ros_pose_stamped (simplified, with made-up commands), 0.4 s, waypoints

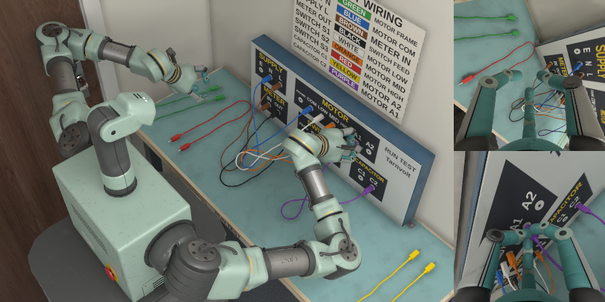R 663 -78 193, 84 -1 -55, -55 1 -84, 2, tips 0 -4 139, 11 3 143, -11 3 143. L 484 367 201, 65 6 -76, 76 7 65, 30, tips 0 23 147, 20 -11 146, -20 -11 147. Base. Camera -261 -752 1411, 40 54 -75, 78 -62 -3
right_pose: {position: {x: 0.6628, y: -0.0778, z: 0.1931}, orientation: {x: -0.615, y: 0.628, z: -0.339, w: 0.335}}
right_gripper: {position: 0.0018}
right_thumb: {thumb_x: 0.0000, thumb_y: -0.0035, thumb_z: 0.1393}
right_index: {index_x: 0.0112, index_y: 0.0028, index_z: 0.1430}
right_middle: {middle_x: -0.0112, middle_y: 0.0031, middle_z: 0.1430}
left_pose: {position: {x: 0.4838, y: 0.3672, z: 0.2006}, orientation: {x: 0.633, y: 0.693, z: 0.255, w: 0.234}}
left_gripper: {position: 0.0297}
left_thumb: {thumb_x: 0.0000, thumb_y: 0.0227, thumb_z: 0.1467}
left_index: {index_x: 0.0199, index_y: -0.0111, index_z: 0.1465}
left_middle: {middle_x: -0.0201, middle_y: -0.0114, middle_z: 0.1466}
base: {forward: 0.0000, left: 0.0000, turn_left: 0.000}

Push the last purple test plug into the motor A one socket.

right_pose: {position: {x: 0.6718, y: -0.0787, z: 0.1917}, orientation: {x: -0.615, y: 0.628, z: -0.339, w: 0.335}}
right_gripper: {position: 0.0193}
right_thumb: {thumb_x: 0.0000, thumb_y: 0.0079, thumb_z: 0.1322}
right_index: {index_x: -0.0137, index_y: -0.0088, index_z: 0.1240}
right_middle: {middle_x: 0.0139, middle_y: -0.0088, middle_z: 0.1240}
left_pose: {position: {x: 0.4855, y: 0.3673, z: 0.1996}, orientation: {x: 0.633, y: 0.693, z: 0.254, w: 0.233}}
left_gripper: {position: 0.0296}
left_thumb: {thumb_x: 0.0000, thumb_y: 0.0223, thumb_z: 0.1460}
left_index: {index_x: 0.0192, index_y: -0.0106, index_z: 0.1459}
left_middle: {middle_x: -0.0193, middle_y: -0.0115, middle_z: 0.1460}
base: {forward: 0.0002, left: 0.0000, turn_left: 0.000}
